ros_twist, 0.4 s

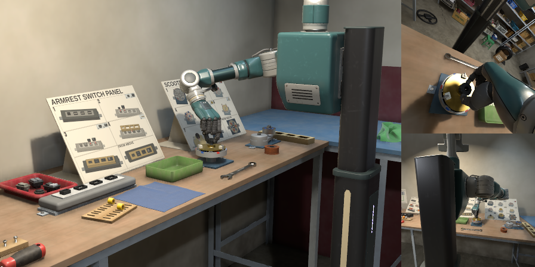R 474 -97 91, 0 -2 -100, -96 27 -1, 16, tips 15 26 124, 16 69 125, 7 45 65, -10 42 58, -22 41 52. Base. Camera -605 1492 515, 57 -80 -21, -82 -58 0

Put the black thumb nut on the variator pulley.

twist: {linear: {x: -0.001, y: 0.000, z: -0.002}, angular: {x: -0.02, y: -0.01, z: -0.44}}
gripper: {position: 0.001}
thumb: {thumb_x: 0.000, thumb_y: 0.000, thumb_z: 0.000}
index: {index_x: 0.000, index_y: 0.000, index_z: 0.000}
middle: {middle_x: 0.000, middle_y: 0.000, middle_z: 0.000}
ring: {ring_x: 0.000, ring_y: 0.000, ring_z: 0.000}
little: {little_x: 0.000, little_y: 0.000, little_z: 0.000}
cmd_vel: {linear: {x: 0.000, y: 0.000}, angular: {z: 0.000}}
